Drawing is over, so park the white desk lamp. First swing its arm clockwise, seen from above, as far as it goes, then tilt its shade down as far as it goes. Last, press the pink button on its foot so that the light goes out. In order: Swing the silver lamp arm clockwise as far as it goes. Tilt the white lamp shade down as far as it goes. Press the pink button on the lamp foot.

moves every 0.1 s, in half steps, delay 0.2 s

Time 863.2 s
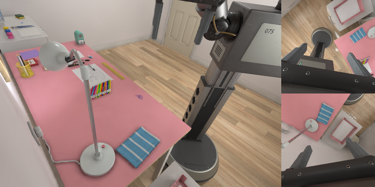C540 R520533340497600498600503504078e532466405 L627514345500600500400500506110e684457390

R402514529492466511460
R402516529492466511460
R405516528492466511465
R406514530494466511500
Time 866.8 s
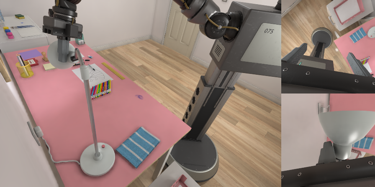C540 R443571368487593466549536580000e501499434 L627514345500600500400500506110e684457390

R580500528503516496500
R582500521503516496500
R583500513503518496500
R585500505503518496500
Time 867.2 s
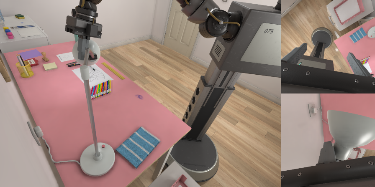C540 R458571374485594469558534574000e504497447 L627514345500600500400500506110e684457390

R584500497503516496500
R582500486505516497500
R582500478505518497500
R580500469503518496500
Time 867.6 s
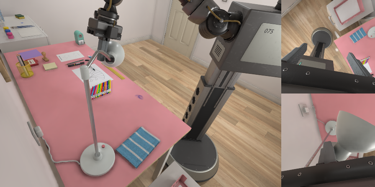C540 R474572374483595473567531567000e507495451 L627514345500600500400500506110e684457390

R575500462503516496500
R563500460503514496500
R553502458501514496500
R542502464500512498500
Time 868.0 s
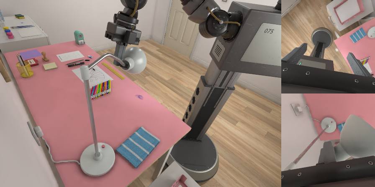C540 R489571368481596477575529559000e506492443 L627514345500600500400500506110e684457390

R531500468500508498500
R524500472500506498500
R519498475500506498500
R516498481500506500500
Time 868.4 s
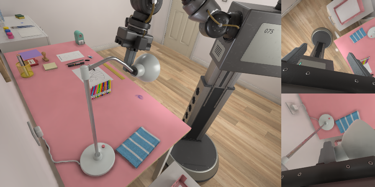C540 R496572361481596479579528554000e506490435 L627514345500600500400500506110e684457390

R514500482500504500500
hold
R505500495
hold
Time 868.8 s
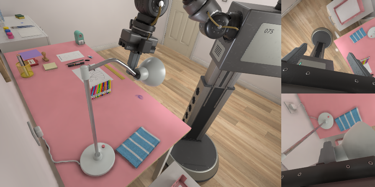C540 R498572358480596480581527552000e507488431 L627514345500600500400500506110e684457390

hold
hold
R496480507499498496500 L502500498
R493458515497494493500
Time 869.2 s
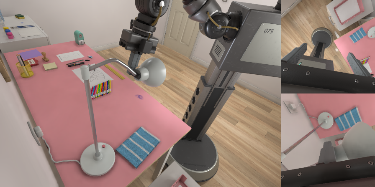C540 R498572358480596480581527552000e507488431 L627514345500600500400500506110e684457390

R507436516494486489500
R528432514493480484500
R550438516491476482500
R567456520492476480500
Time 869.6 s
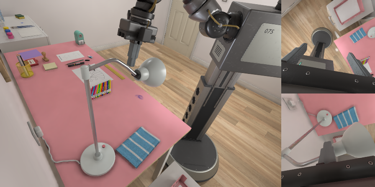C540 R500561360490596476578523558000e509487439 L627514345500600500400500506110e684457390

R579480522490476480500
R579504522492478480500e490534549
R561526521493482484500
R542538517496488491500
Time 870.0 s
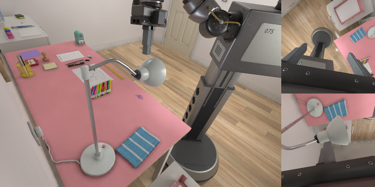C540 R514556365506595469571518569000e509491450 L627514345500600500400500506110e684457390

R522544511495494497500
R511546506493498503500
R504548503493500507500
R500554498490500508500
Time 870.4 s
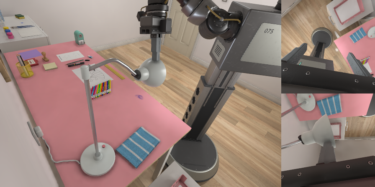C540 R519563367512593466567518572000e506497453 L627514345500600500400500506110e684457390

R497556493490500508500
R492556488488498508500
R485554485488498508500
R482550480488500510500
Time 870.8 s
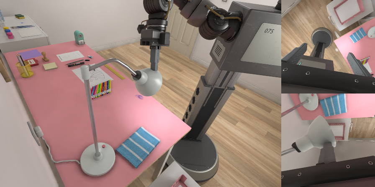C540 R519574367506591459566527570000e502506455 L627513345500600500400500506110e684457390

R482540480490500508500
R484530480493500507500
R485522483493500505500
R487516485495500505500
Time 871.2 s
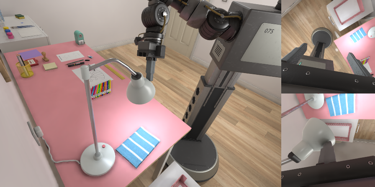C540 R516583363501588452564536568000e500512455 L627513345500600500400500506110e684457390

R490512488495500503500
R492510490497500504500
R493506493498500502500
hold
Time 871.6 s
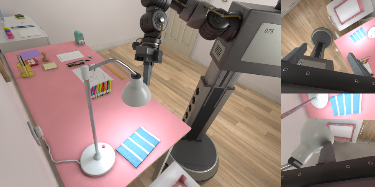C540 R514585361499586449563540567000e499514454 L627513345500600500400500506110e684457390

hold
R513494515
R519488537
R495494554500496502500
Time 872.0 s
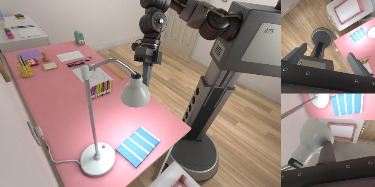C540 R514585361499586449563541566000e499514454 L628513345500600500400500506110e684457390

R457506563499490504500
R425518560497486505500
R403528554497484505500
R394532548497482505500
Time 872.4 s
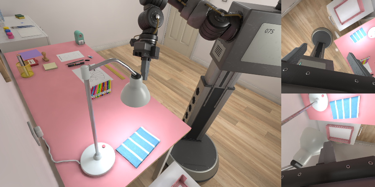C540 R508586372500585448558543569000e506512469 L628513345500600500400500506110e684457390

R395534546499482506500
R398538543498482508500
R403546537498482508500
R410560523496482507500
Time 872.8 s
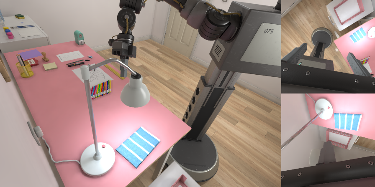C540 R486593381503584446547546575000e508516474 L627514345500600500400500506110e684457390

R419576508496482507500
R438590485496482507500
R456600465498482508500
R480602447498482508500
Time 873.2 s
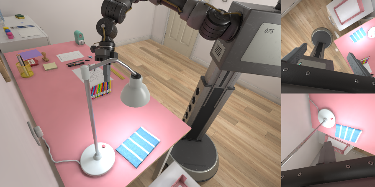C540 R470607383507583445535550579000e502523468 L627513345500600500400500506110e684457390

R498600438498482510500
R512596433496482509500
R519596428496482507500
R521594427496484507500
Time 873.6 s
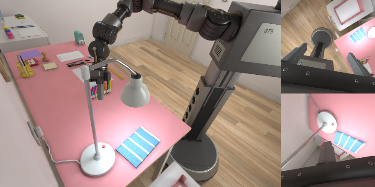C540 R468627372510583444522553582000e494533453 L627514345500600500400500506110e684457390

R521596427496484507500
R520598431
R519598435500496502500
R517598444
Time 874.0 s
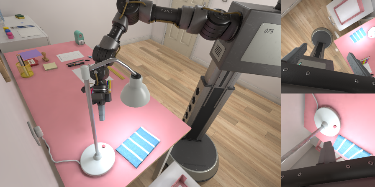C540 R471647358512582444510555583000e490544434 L627514345500600500400500506110e684457390

R513596456
R510584469
R508566479
R506538489
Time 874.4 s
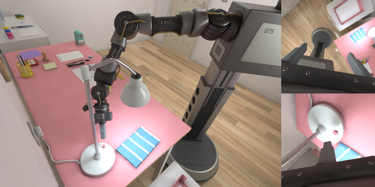C540 R473663350513582444509555583000e490553420 L627514345500600500400500506110e684457390

hold
hold
hold
hold
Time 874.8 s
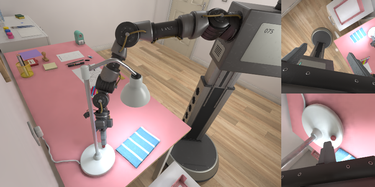C540 R474670348512582444510555583000e492560414 L627514345500600500400500506110e684457390

hold
R500502500
R500504500
R498508500500498500500e503508486
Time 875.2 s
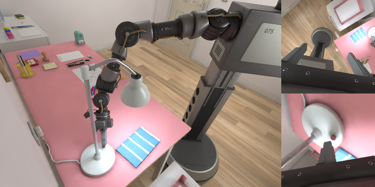C540 R474670348512582444510555583000e492560414 L627514345500600500400500506110e684457390

R498510500
R500512498500498500500
R500512500
R500512500
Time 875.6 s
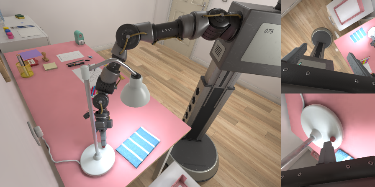C540 R474672348513582444509555583000e492562411 L627514345500600500400500506110e684457390

R500512500
R500512500
R502510500
R502512500
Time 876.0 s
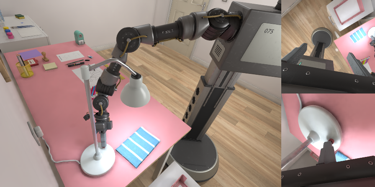C540 R474675348513582444509555583000e493564410 L627513345500600500400500506110e684457390

R502514500
R500500500
hold
hold
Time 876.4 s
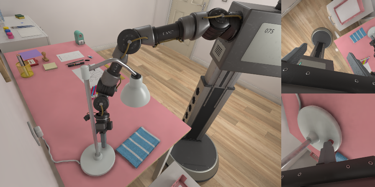C540 R474675348512582444509556583000e493565410 L628513345500600500400500506110e684457390

hold
hold
hold
R503470525
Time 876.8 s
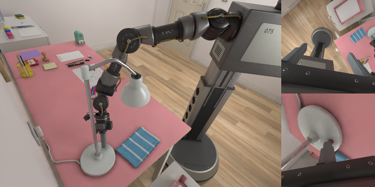C540 R474675348513582444509555583000e493564410 L627514345500600500400500506110e684457390

R504440552500500500540
R502426580500500500540
R506430591500498500540
R507438597500500500540
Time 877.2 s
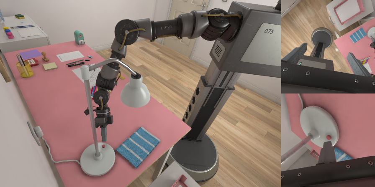C540 R474666357513582444509555583000e490554421 L627514344500600500400500506110e684457390

R505448597500500498540
R503464584500500498540
R503476564500498500540
R503488537500498500540
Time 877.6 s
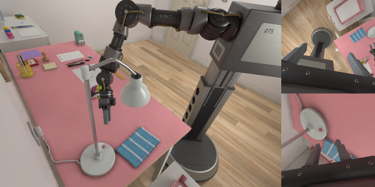C540 R475655375512582444509555583056e490543437 L627513345500600500400500506110e684457390

R501494515500500500539
hold
hold
hold
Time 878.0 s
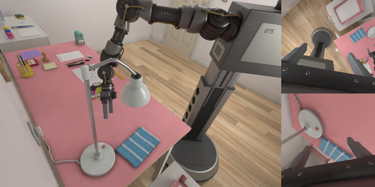C540 R475654380512582444509555583110e491540440 L627514345500600500400500506110e684457390

hold
hold
hold
hold
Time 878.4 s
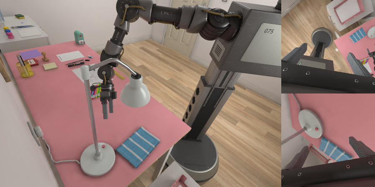C540 R475654380512582444509555583110e491540440 L627514345500600500400500506110e684457390

hold
hold
hold
hold
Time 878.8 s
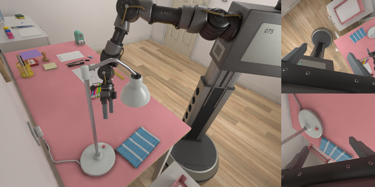C540 R475654380512582444509555583110e491540440 L627514345500600500400500506110e684457390

done
